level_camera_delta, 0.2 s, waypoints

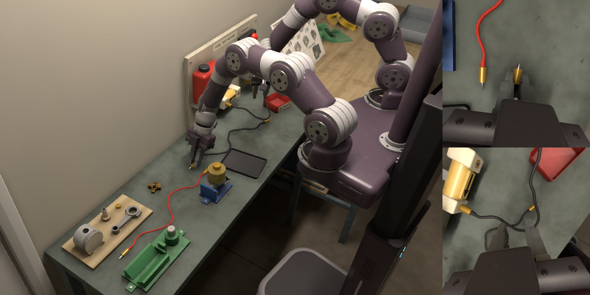R 172 807 1289, -3 96 28, 100 0 9, 30. L -68 943 1037, -21 94 -26, -79 0 61, 13. Base. Camera 959, 2 64 77, 100 -3 0

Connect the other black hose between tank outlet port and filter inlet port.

R495505494500508501500 L496490495500501500488 B500500500
